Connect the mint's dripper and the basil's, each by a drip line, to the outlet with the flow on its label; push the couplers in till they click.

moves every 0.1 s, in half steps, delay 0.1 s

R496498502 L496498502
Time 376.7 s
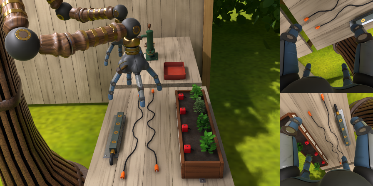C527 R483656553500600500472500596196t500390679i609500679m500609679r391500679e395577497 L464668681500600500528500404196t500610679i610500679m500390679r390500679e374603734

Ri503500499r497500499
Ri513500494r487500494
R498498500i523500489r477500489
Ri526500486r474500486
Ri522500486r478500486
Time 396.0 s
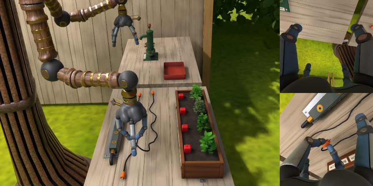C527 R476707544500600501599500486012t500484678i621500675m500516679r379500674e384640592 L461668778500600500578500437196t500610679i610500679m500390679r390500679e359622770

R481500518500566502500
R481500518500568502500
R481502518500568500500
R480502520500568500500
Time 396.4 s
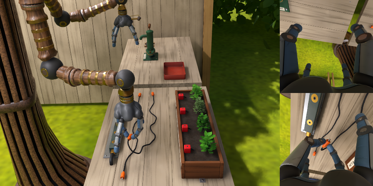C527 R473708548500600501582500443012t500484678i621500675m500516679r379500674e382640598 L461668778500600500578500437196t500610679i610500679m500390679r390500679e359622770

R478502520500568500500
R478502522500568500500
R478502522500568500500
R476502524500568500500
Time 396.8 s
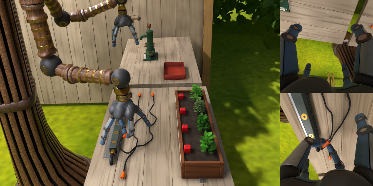C527 R468708553500600500541500409012t500484678i621500675m500516679r379500674e379640607 L460668778500600500578500437196t500610679i610500679m500390679r390500679e359622770

R472504529500568500500e481494540
R470506529500566500500
R470514529500546500500
R472518525
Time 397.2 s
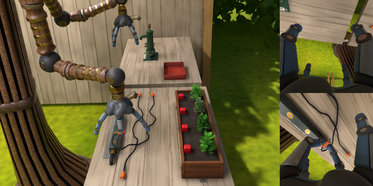C527 R462710559501600500496500400012t500484678i621500675m500516679r379500674e375638617 L460668778500600500578500437196t500610679i610500679m500390679r390500679e359622770

R483514518500502502500
hold
R498500498500500500500
hold
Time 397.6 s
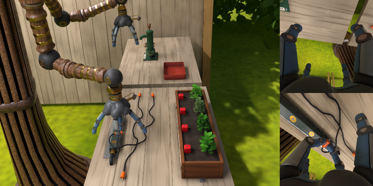C527 R460712562500600500495500400012t500484678i621500675m500516679r379500674e374638620 L461668778500600500578500437196t500610679i610500679m500390679r390500679e359622770

R498502498
R500514496500502500500
R499528494
R498530496500502500500
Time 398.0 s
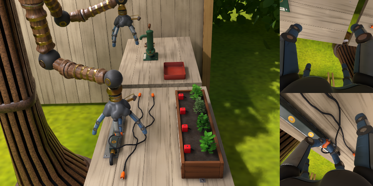C527 R460715561500600500494500400012t500484678i621500675m500516679r379500674e374638620 L460668778500600500578500437196t500610679i610500679m500390679r390500679e359622770

R498526498
R500520498
R502514498
R502512498
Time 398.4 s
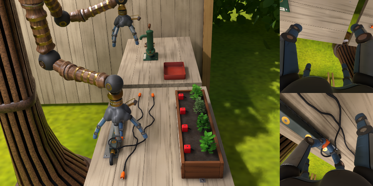C527 R461720561500600500493500400012t500484679i621500675m500516679r379500674e375638619 L460668778500600500578500437196t500610679i610500679m500390679r390500679e359622770

R500514500
R498514500
R496512498
R494512499
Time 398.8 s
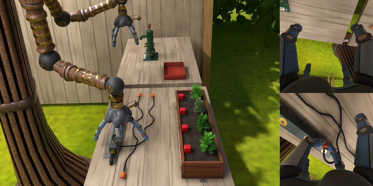C527 R461722561500600500493500400012t500484679i621500675m502516679r379500674e375638618 L461668778500600500578500437196t500610679i610500679m500390679r390500679e359622770

R492510499
R490508501
R490504501
R488502499
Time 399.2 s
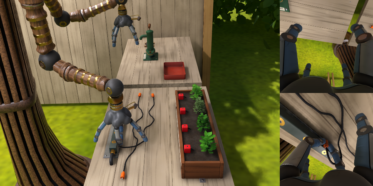C527 R460724561500600500493500400013t500484679i621500675m503516679r379500674e374638619 L461668778500600500578500437196t500610679i610500679m500390679r390500679e359622770

R486502499
R486500501
hold
hold
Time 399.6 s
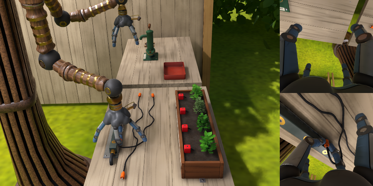C527 R460724561501600500493500400013t500484679i621500675m505516679r379500674e374638620 L461668778500600500578500437196t500610679i610500679m500390679r390500679e359622770

R490500497
R490500495i501500499m495494497r499500500
R489500493i503500498r497500499
R489500493t500505498i504500497m495495497r496500498
R491502493t500505498i505500497r496500498
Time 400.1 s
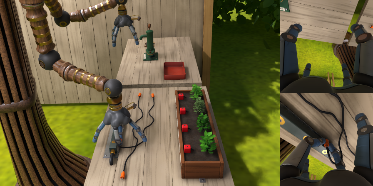C527 R459724561501600500493500400014t500482679i623500674m503516679r377500673e374638619 L461668778500600500578500437196t500610679i610500679m500390679r390500679e359622770

Ri504500498r496500497
Ri504500498r496500498
Ri503500498m497496498r497500498
Rt500507497i503500498m497493497r496500498
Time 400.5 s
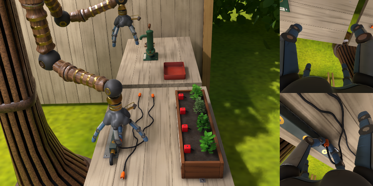C527 R459724560501600500493500400014t500482680i629500670m502515678r371500670e374638619 L461668778500600500578500437196t500610679i610500679m500390679r390500679e359622770

Rt500513493i502500499m498485491r499500499
Rt500520488i498500501m498475484r502500501
R498500496t500522486i492500504m498473481r506500503
R506498497i492500505r508500505
R512492497t500521487i492500504r509500505
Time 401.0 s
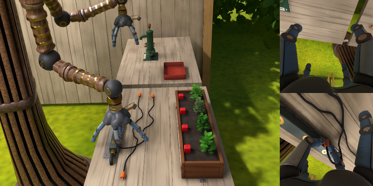C527 R460724560500600500493500400011t500483679i625500672m503514677r374500671e375638618 L461668778500600500578500437196t500610679i610500679m500390679r390500679e359622770

R514484499i493500504r508500504
R512478499i494500503
R510474499i496500502r504500502
R510472497
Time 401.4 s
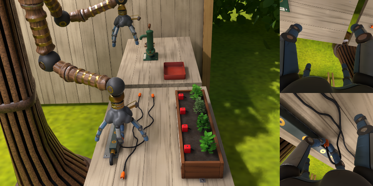C527 R462720560500600500493500400011t500483679i618500676m503514677r382500676e375639616 L461668778500600500578500437196t500610679i610500679m500390679r390500679e359622770

R508474497
hold
R500496498
hold
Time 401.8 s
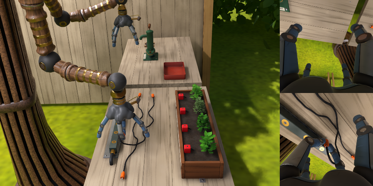C527 R464716560500600500493500400011t500483679i616500677m503514677r384500677e376639615 L460668778500600500578500437196t500610679i610500679m500390679r390500679e359622770

hold
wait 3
R498502496
hold
hold
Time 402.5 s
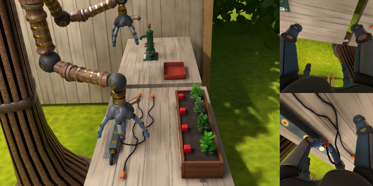C527 R464717560500600500493500400011t500483679i616500677m503514677r384500677e376639615 L460668778500600500578500437196t500610679i610500679m500390679r390500679e359622770

hold
R506476495e508500497
R515454489
R540446474500496500500
R565448464500490502500
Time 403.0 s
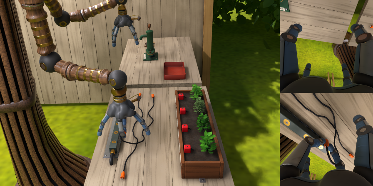C527 R469708557500600500494500400011t500483679i616500677m503514677r384500677e379640609 L460668778500600500578500437196t500610679i610500679m500390679r390500679e359622770

R577456457500486504500
R576464455500482504500
R577466457500480504500
R577464459501478506500
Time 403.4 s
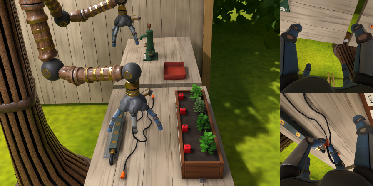C527 R484701549497600499505499400011t500483679i616500677m503514677r384500677e390639582 L461668778500600500578500437196t500610679i610500679m500390679r390500679e359622770

R577464459501474506500
R580462457500472504500
R588460452498470504500e589446398
R594458449498470504500e598434405
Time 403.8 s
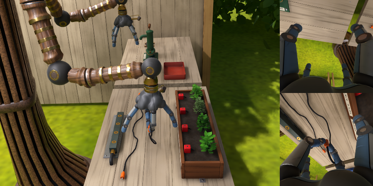C527 R502693540492600496525499403011t500483679i616500677m503514677r384500677e408630558 L461668778500600500578500437196t500610679i610500679m500390679r390500679e359622770

R598456447498470504500
R600456449498472504500
R600460447496476504500
R586490454498482500500
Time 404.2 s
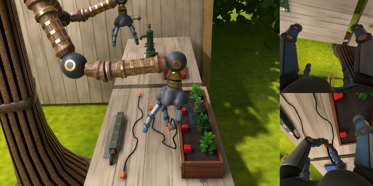C527 R524684528488599492546499411011t500483679i616500677m503514677r384500677e432612544 L461668777500600500578500437196t500610679i610500679m500390679r390500679e359622770

R563532468
R535554483500498498500
R511550493
R498532500
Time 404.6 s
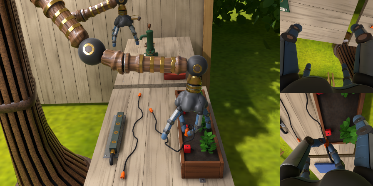C527 R537693521487599491551499414011t500483679i616500677m503514677r384500677e445602546 L461668778500600500578500437196t500610679i610500679m500390679r390500679e359622770

hold
R494502501
hold
hold
